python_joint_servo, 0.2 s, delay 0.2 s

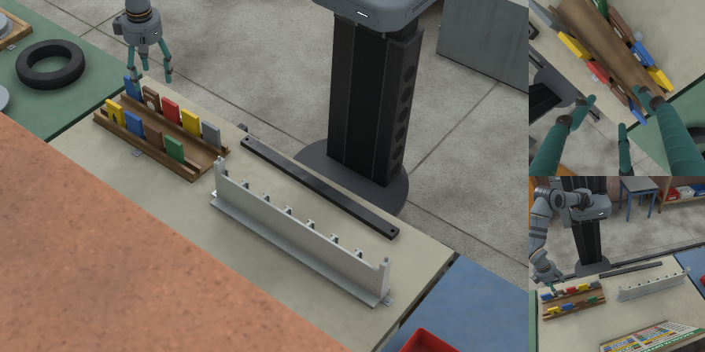R joints 13 20 52 82 -15 53 42, 577 -275 933, -2 0 -100, 100 2 -2, 82. Torso joints 843. Base. Camera 1596 1026 2254, -51 -46 -73, -65 76 -2
arm.servo_j([0.229, 0.346, 0.914, 1.439, -0.261, 0.934, 0.736])
arm.gripper.move(0.082)
torso.move(0.843)
base.move(0.000, 0.000, 0.000)

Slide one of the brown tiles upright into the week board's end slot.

arm.servo_j([0.227, 0.355, 0.918, 1.452, -0.239, 0.901, 0.732])
arm.gripper.move(0.042)
